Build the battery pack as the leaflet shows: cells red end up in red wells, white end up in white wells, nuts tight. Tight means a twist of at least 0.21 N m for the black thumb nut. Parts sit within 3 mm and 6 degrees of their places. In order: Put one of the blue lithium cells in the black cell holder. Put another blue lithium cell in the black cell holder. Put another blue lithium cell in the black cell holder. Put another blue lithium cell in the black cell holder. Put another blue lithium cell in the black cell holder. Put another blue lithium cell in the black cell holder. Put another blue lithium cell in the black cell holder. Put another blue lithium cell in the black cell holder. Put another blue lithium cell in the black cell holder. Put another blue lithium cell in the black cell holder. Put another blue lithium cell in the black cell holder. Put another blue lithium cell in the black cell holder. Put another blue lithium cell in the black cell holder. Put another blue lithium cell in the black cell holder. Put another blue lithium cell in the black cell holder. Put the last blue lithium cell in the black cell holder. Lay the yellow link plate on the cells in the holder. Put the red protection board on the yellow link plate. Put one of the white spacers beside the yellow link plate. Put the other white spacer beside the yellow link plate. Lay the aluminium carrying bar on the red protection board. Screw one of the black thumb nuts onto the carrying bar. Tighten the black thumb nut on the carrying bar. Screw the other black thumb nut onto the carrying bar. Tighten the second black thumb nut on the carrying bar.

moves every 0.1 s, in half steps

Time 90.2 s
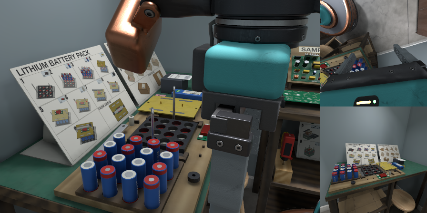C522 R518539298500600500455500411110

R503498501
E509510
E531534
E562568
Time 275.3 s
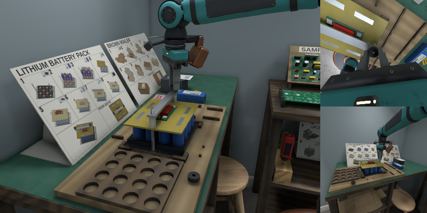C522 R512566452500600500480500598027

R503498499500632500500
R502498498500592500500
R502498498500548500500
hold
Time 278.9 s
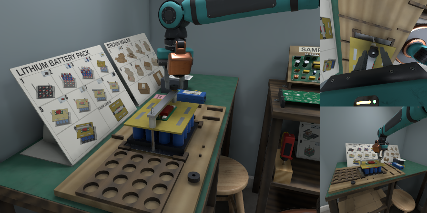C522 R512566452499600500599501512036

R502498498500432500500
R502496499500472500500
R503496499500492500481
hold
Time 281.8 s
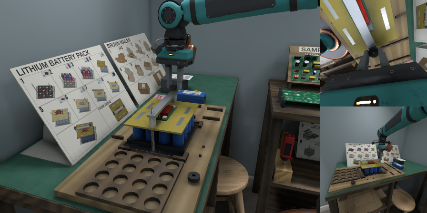C522 R512567452500600500419500559027

R502500499500642500500
R501500499500642500500
R501500498500642500500
R501500498499642502500
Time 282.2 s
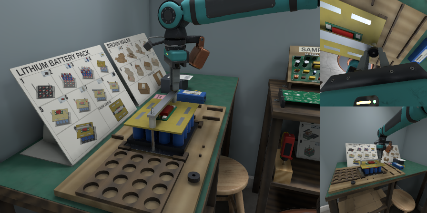C522 R512567452500600500490500599027

R502500498500614502500
R502498498500570502500
hold
hold
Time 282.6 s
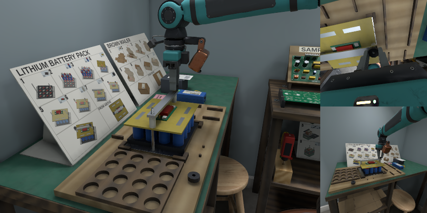C522 R512567452500600500530500595027

hold
hold
R502498499500500500510
R502498499500500500509
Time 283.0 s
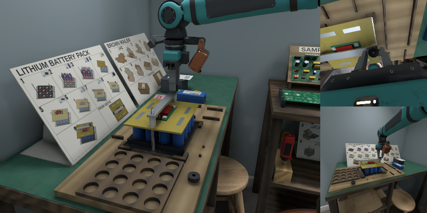C522 R512567452500600500530500595036

hold
hold
R501498497501488502500
R501498497501448502500
R502498499500404500500
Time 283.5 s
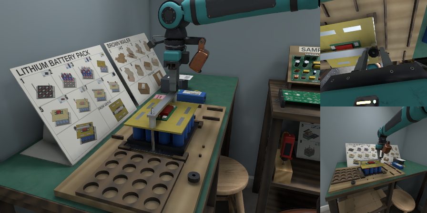C522 R512567452500600500527500596036

R502498500500374500500
R500498500500362500500
R500498498502360500500
R501498498502358501500
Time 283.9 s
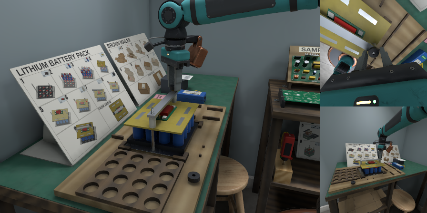C522 R512567452500600500448500586036

R501498498502358501500
R503498500500358500500
R503498500500358500500
R502498499500358500500
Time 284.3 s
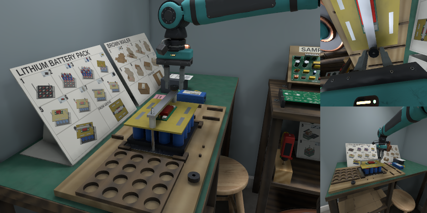C522 R512567452500600500402500519036

R502498498500358500500
R502498498502358500500
R502498498502358500500
R503498499500356500500
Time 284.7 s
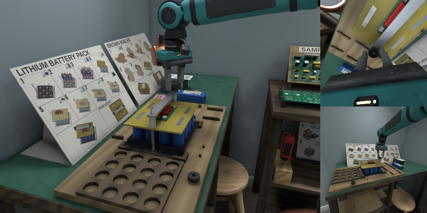C522 R512567452500600500420500440036

R501498498500356500500
R500498500500358500500
R502498499500358500500
R502496499500358500500
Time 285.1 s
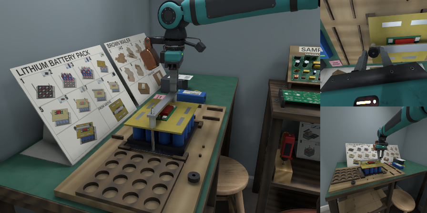C522 R512567452500600501491501400036

R502498500500358500500
R502498500500358500500
R502498501500358500500
R503498499500358500500
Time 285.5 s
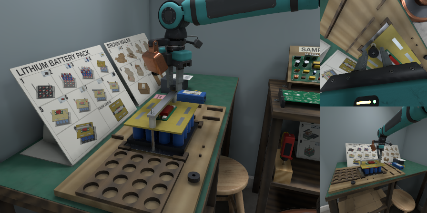C522 R512567452500600501568501427036

R501498499499358499500
R502498499499358498500
R502498499500358500500
R502498500500368500500
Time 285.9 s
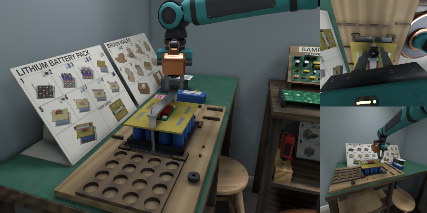C522 R512567452500600500600500501036

R502496498500408500500
R500498498
hold
R501498498500496500481
